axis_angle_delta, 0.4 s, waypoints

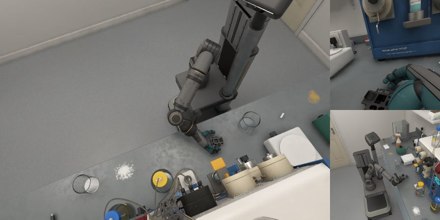R 193 432 884, -80 17 -57, 21 98 0, 68, tips 13 -1 105, 18 79 106, 3 79 106. Camera 420 582 1719, -8 -41 -91, -93 36 -8

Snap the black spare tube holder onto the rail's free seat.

position: 0.0 0.0 -0.5; gripper: 6.7; thumb: 0.0 0.0 0.0; index: 0.0 0.0 0.0; middle: 0.0 0.0 0.0
